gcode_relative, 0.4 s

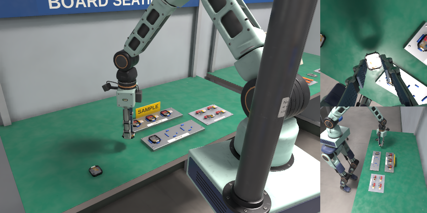R 463 213 881, 1 0 -100, 90 -44 0, 37. Base. Camera -343 435 1413, 82 -35 -46, -39 -92 3

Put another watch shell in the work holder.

G91 G1 X9.2 Y-106.1 Z-1.9 A0.3 B0.0 C-28.4 S31.5
